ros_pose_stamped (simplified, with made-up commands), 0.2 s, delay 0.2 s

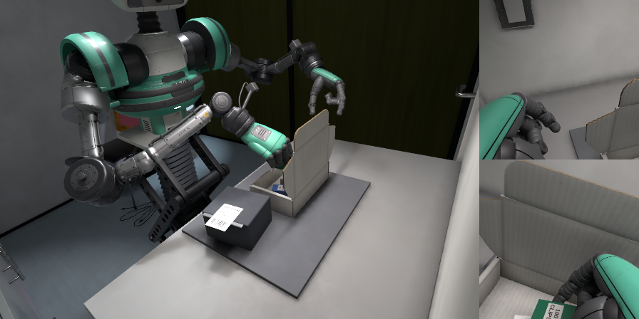R 457 10 965, 5 39 -92, 100 -3 4, 14, tips 15 25 124, 15 63 126, 6 45 63, -10 43 56, -21 42 51. L 484 212 1043, 12 -53 -84, -99 -8 -9, 42, tips 15 -8 124, 15 -85 126, 6 -43 74, -10 -40 66, -21 -39 60. Base. Camera 794 -521 1321, -60 65 -47, 77 63 -11
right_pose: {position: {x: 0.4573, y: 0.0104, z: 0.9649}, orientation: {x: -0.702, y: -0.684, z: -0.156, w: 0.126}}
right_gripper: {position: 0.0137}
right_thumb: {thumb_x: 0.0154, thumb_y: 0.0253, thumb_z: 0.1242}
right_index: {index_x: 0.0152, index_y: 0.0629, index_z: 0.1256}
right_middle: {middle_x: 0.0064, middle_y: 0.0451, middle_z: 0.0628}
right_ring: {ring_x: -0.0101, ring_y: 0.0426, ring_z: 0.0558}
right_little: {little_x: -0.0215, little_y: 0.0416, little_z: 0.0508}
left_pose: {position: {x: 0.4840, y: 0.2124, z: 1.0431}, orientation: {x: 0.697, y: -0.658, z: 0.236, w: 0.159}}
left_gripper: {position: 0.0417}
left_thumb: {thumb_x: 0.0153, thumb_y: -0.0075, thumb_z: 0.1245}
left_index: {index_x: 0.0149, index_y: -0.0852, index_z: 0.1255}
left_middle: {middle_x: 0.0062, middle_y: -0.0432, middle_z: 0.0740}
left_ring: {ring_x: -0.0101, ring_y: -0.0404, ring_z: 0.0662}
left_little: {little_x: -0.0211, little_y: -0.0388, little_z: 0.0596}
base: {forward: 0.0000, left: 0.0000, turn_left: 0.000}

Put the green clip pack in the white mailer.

right_pose: {position: {x: 0.4633, y: -0.0315, z: 0.9729}, orientation: {x: -0.670, y: -0.678, z: -0.226, w: 0.202}}
right_gripper: {position: 0.0000}
right_thumb: {thumb_x: 0.0162, thumb_y: 0.0394, thumb_z: 0.1211}
right_index: {index_x: 0.0172, index_y: 0.0496, index_z: 0.1215}
right_middle: {middle_x: 0.0063, middle_y: 0.0452, middle_z: 0.0628}
right_ring: {ring_x: -0.0105, ring_y: 0.0422, ring_z: 0.0563}
right_little: {little_x: -0.0210, little_y: 0.0416, little_z: 0.0509}
left_pose: {position: {x: 0.4841, y: 0.2126, z: 1.0432}, orientation: {x: 0.697, y: -0.658, z: 0.236, w: 0.159}}
left_gripper: {position: 0.0415}
left_thumb: {thumb_x: 0.0152, thumb_y: -0.0074, thumb_z: 0.1245}
left_index: {index_x: 0.0150, index_y: -0.0852, index_z: 0.1255}
left_middle: {middle_x: 0.0062, middle_y: -0.0432, middle_z: 0.0741}
left_ring: {ring_x: -0.0102, ring_y: -0.0403, ring_z: 0.0659}
left_little: {little_x: -0.0214, little_y: -0.0389, little_z: 0.0591}
base: {forward: 0.0001, left: 0.0000, turn_left: 0.000}
